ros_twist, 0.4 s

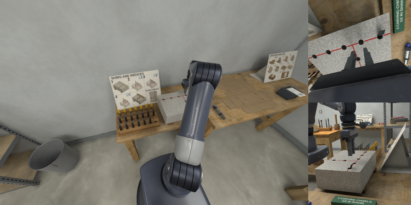R 555 -303 139, 1 0 -100, -2 -100 0, 26. Base. Camera 18 131 699, 65 -18 -74, -27 -96 0

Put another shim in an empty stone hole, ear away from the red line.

twist: {linear: {x: -0.084, y: 0.254, z: -0.011}, angular: {x: 0.00, y: 0.00, z: 0.00}}
gripper: {position: 0.026}
cmd_vel: {linear: {x: 0.000, y: 0.000}, angular: {z: 0.000}}
